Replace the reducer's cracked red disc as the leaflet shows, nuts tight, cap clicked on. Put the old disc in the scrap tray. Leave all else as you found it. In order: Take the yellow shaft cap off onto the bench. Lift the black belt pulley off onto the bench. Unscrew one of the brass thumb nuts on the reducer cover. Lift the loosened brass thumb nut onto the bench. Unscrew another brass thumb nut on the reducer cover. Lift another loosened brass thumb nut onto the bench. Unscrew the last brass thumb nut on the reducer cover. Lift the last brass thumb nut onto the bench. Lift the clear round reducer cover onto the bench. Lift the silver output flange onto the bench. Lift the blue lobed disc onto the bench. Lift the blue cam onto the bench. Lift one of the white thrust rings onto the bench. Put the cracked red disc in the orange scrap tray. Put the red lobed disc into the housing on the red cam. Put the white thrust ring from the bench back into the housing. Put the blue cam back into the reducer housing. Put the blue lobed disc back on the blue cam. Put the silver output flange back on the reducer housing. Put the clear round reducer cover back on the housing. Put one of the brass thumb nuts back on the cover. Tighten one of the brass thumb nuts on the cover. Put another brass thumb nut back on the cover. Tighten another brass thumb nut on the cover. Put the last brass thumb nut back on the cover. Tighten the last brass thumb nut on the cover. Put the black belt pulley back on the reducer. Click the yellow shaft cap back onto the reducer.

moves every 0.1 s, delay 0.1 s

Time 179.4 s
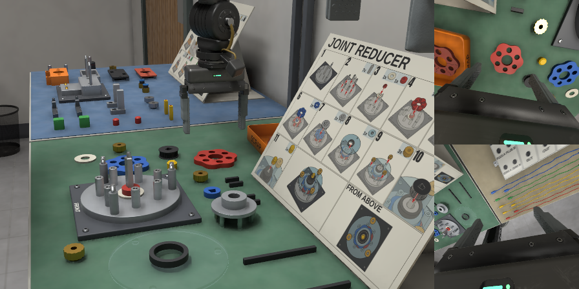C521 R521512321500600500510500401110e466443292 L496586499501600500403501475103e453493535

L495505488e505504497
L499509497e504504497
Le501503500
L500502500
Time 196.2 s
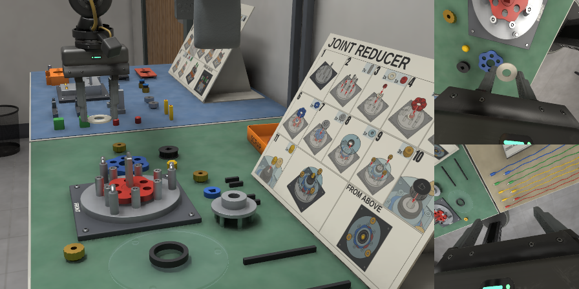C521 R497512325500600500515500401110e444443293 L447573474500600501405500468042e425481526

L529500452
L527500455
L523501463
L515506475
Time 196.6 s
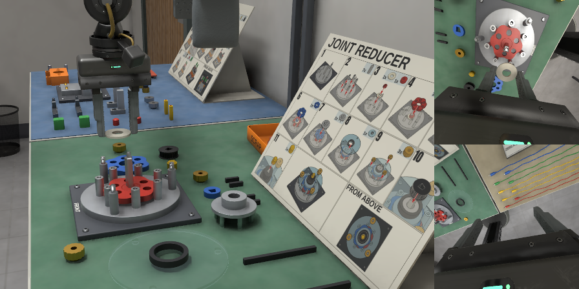C521 R497512325500600500515500401110e443443293 L459573454500600500405500468042e440479507

L508509487
L502508496
hold
hold
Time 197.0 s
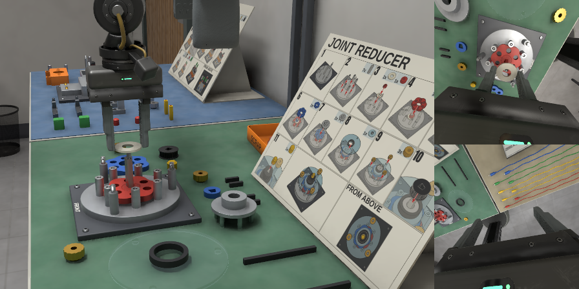C521 R497512325500600500515500401110e444443293 L463576447500600500405500468042e445482500

hold
L500504500
L501509500
L501510500
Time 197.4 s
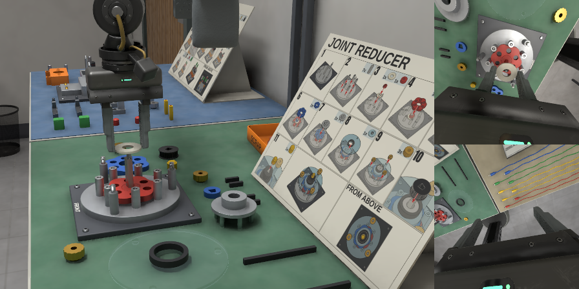C521 R497512325500600500515500401110e444443293 L463576447500600500405500468042e445482500

L500509500e502503498
L500507500
L500506500
L500504500
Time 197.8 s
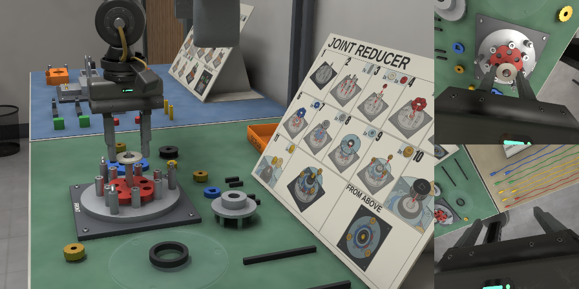C521 R497512325500600500515500401110e444443293 L463580447500600500405500468042e446484499

hold
hold
hold
L500507500
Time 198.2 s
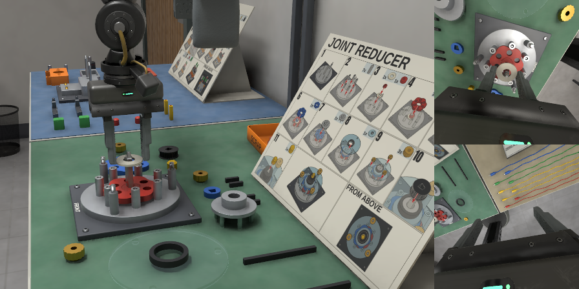C521 R497512325500600500515500401110e444443293 L463581447500600500405500468042e446485499

L500515500500501500500
L500522500
L500523500
L500519500
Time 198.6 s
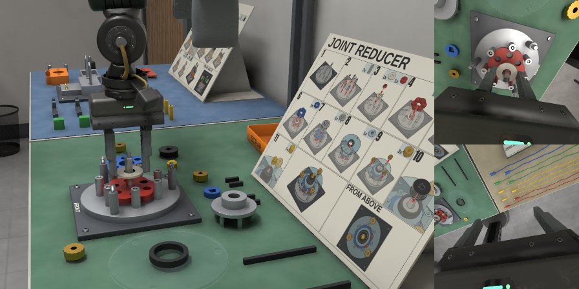C521 R497512325500600500515500401110e444443293 L463588447500600500405500468042e447489499

L500512500500500500514
L500506500500500500512
hold
hold
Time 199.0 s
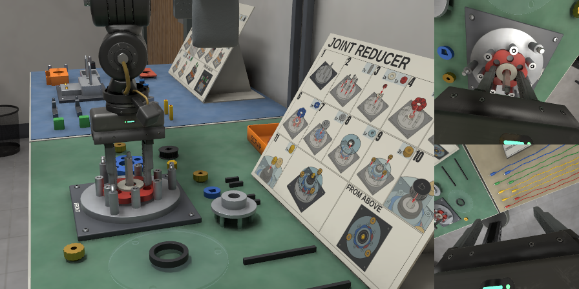C521 R497512325500600500515500401110e444443293 L463592447500600500405500468045e448494499

L500499500
L500492500
L500483500
L500473500
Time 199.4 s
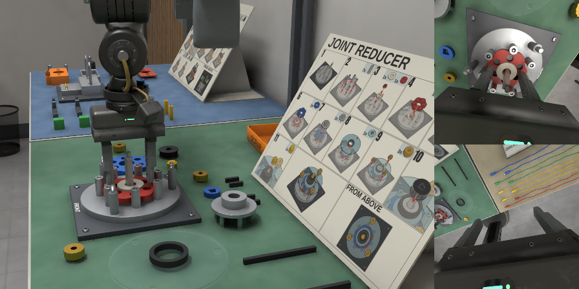C521 R497512325500600500515500401110e444443293 L463590447500600500405500469054e448493499

L499468500e494474501
L502466501
L506469502500500500489
L517479505
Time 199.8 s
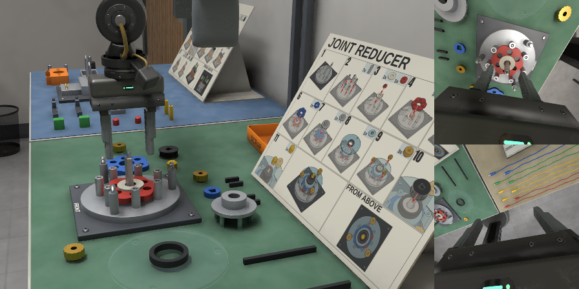C521 R497512325500600500515500401110e444443293 L464579448500600500405500468054e445483500

L529489509
L540497513
L546500515e505501490
L549504516e507503486
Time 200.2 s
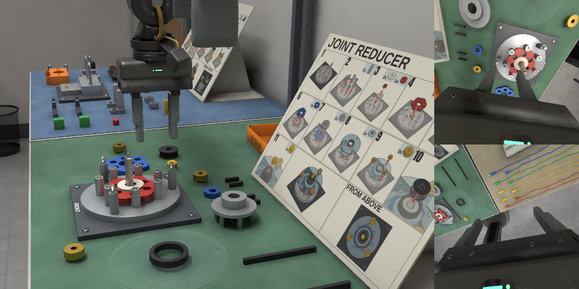C521 R497512325500600500515500401110e444443293 L477573452500600500405500468043e445480499

L547508515
L538520512
L528530509
L515538505
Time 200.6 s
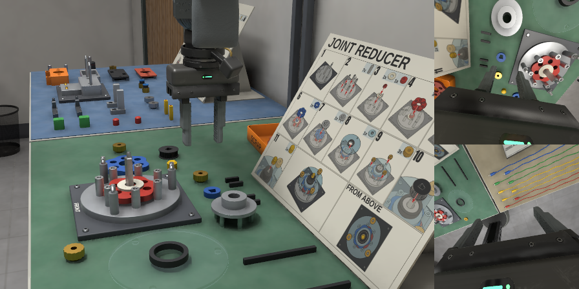C521 R497512325500600500515500401110e443443293 L494578457499600500405499468043e448484493

L507540502
L501532501
L499522500
L500511499
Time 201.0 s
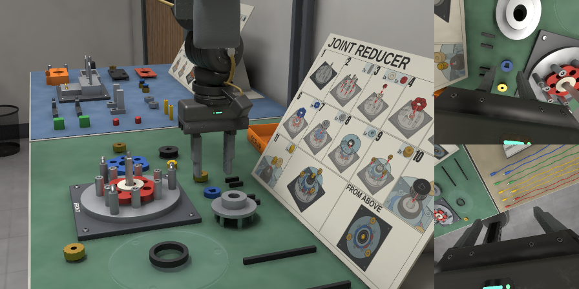C521 R497512325500600500515500401110e443443293 L497592458499600500405499468043e452495490

hold
L500500500
hold
hold
hold
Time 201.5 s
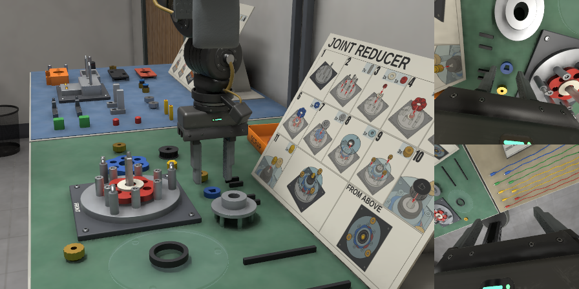C521 R497512325500600500515500401110e444443293 L497594458500600500405500468043e452497490

L500506500
L500513500
L499517500
L499515500
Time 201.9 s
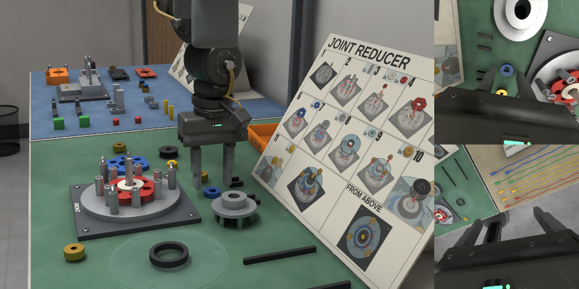C521 R497512325500600500515500401110e444443293 L497598458500600500405500468043e452499490

L500509500e501504499
Le501498498
hold
L499500500500499500460
